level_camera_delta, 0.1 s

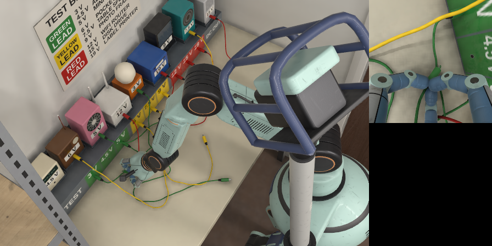R -291 1519 767, -53 82 21, -7 -29 96, 2, tips 0 -11 132, 5 3 130, -9 6 132. Base. Camera 1541, -6 84 53, 100 7 0

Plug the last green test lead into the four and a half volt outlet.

R500483500500500500498t500504498i498499499m505496497 B500500500
